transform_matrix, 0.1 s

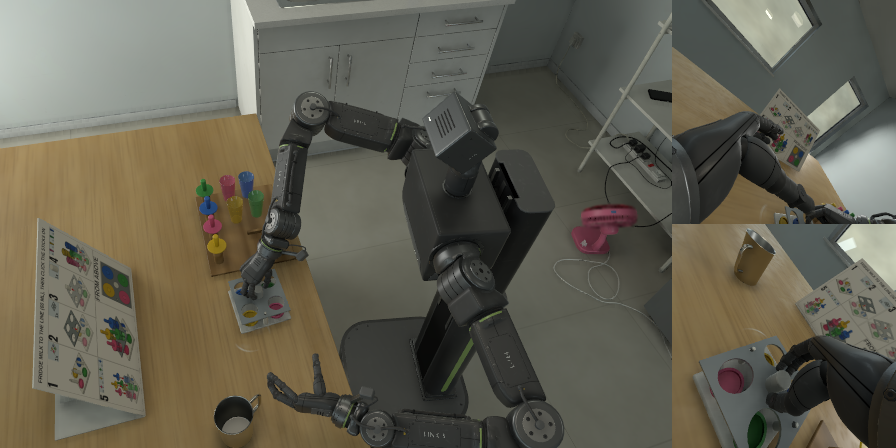R 514 44 75, -1 0 -100, 78 63 -1, 29, tips 13 19 104, 20 60 105, 5 60 105, -8 34 49, -18 33 45. L 450 333 230, 35 -94 0, -94 -35 0, 81, tips 13 10 103, 18 -89 104, 3 -90 105, -11 -90 102, -24 -88 86. Base. Camera 504 797 1260, -14 -62 -77, -99 13 8
right matrix: -0.628 0.778 -0.014 0.514 0.778 0.628 -0.002 0.044 0.007 -0.012 -1.000 0.075; gripper: 0.029; thumb: 0.013 0.019 0.104; index: 0.020 0.060 0.105; middle: 0.005 0.060 0.105; ring: -0.008 0.034 0.049; little: -0.018 0.033 0.045
left matrix: -0.002 -0.938 0.347 0.450 0.002 -0.347 -0.938 0.333 1.000 -0.001 0.003 0.230; gripper: 0.081; thumb: 0.013 0.010 0.103; index: 0.018 -0.089 0.104; middle: 0.003 -0.090 0.105; ring: -0.011 -0.090 0.102; little: -0.024 -0.088 0.086
base: 0.000 0.000 0.000

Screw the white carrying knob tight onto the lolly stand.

right matrix: -0.890 0.455 -0.002 0.516 0.455 0.890 0.006 0.045 0.004 0.005 -1.000 0.077; gripper: 0.030; thumb: 0.013 0.018 0.104; middle: 0.005 0.061 0.105; ring: -0.008 0.034 0.052; little: -0.018 0.033 0.048
left matrix: -0.002 -0.938 0.347 0.450 0.002 -0.347 -0.938 0.335 1.000 -0.001 0.003 0.230
